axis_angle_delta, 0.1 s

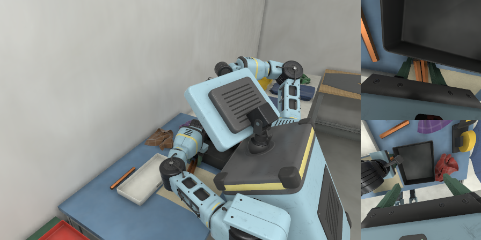R 406 -320 257, 0 0 -100, 0 -100 0, 110. L 460 -169 19, 7 0 -100, -99 8 -7, 44. Base. Camera 6 679 821, 46 -73 -50, -85 -53 -1

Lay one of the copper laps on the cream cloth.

right position: 0.0 0.0 0.0
left position: 0.0 0.0 0.0; rotation: -0.86 -0.48 -0.13 0.1; gripper: 4.4
base: 0.5 -0.5 -0.1
